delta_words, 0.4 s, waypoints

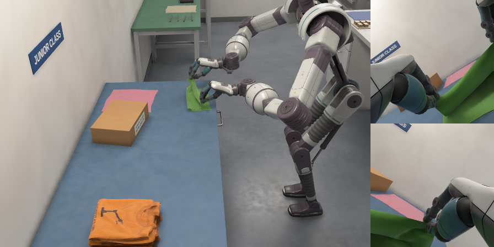R 4 992 2232, -71 71 -2, -71 -71 -2, 0, tips 21 47 153, 34 61 154, 5 60 154. L 62 1028 1996, -70 71 2, 71 70 -3, 0, tips 20 -53 153, 31 -62 155, 6 -64 154. Base. Camera 1892, -2 51 86, 100 4 0

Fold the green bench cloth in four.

R right 4 down 22 away 1 tipaway 0t503524490i494485493m501492496 L right 5 down 7 open 1t504474489i498520491m501508496 B500500500
